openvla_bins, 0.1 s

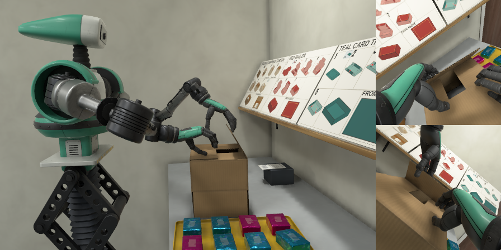R 76 90 1169, 65 72 25, 73 -68 8, 28, tips 14 28 123, 21 71 125, 4 71 125, -12 72 121, -28 74 109. L 130 20 1268, 5 100 -6, -99 6 12, 83, tips 15 1 124, 21 -97 125, 4 -97 125, -12 -96 121, -28 -96 106. Base. Camera 503, -6 -99 -14

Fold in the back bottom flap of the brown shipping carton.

128 128 128 128 128 128 140 128 127 128 128 128 128 128 128 128 128 128 128 128 128 128 123 137 129 128 128 128 209 128 128 128 128 129 128 128 129 128 128 128 128 128 128 128 128 128 128
